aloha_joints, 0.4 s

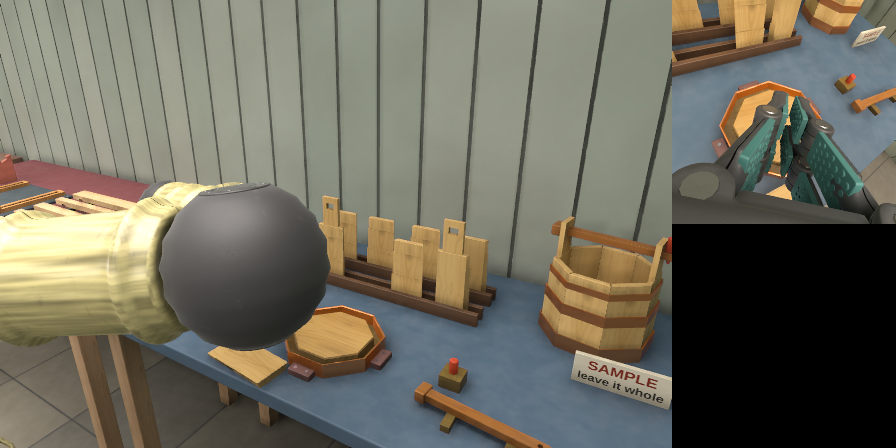R joints 105 53 69 139 39 96 111, 653 -227 172, 74 -31 -59, -39 -92 0, 6. Torso joints 591. Camera 274 -903 563, 54 75 -37, 81 -59 -3
[1.833, 0.929, 1.206, 2.431, 0.675, 1.677, 1.929, 0.05, 0.591]

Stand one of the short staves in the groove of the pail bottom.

[1.873, 1.060, 1.200, 2.441, 0.826, 1.344, 1.588, 0.70, 0.591]
